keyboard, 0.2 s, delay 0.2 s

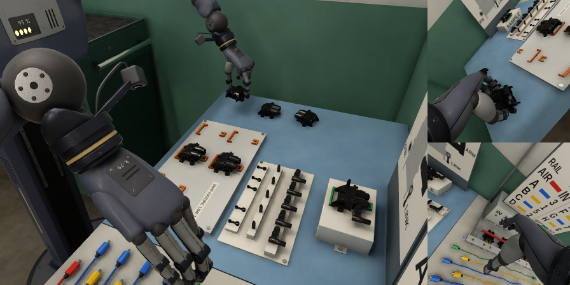R -69 329 245, 0 100 0, 87 0 -50, 96, tips 15 -12 123, 21 106 124, 4 106 125, -13 107 122, -28 104 102. L 74 479 972, 0 100 0, -74 0 67, 33, tips 15 -14 124, 16 -79 126, 6 -44 63, -10 -41 56, -22 -41 51. Base. Camera 552, -1 59 81, 100 2 0

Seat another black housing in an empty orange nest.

L> a7 r1 s14 e6 x15
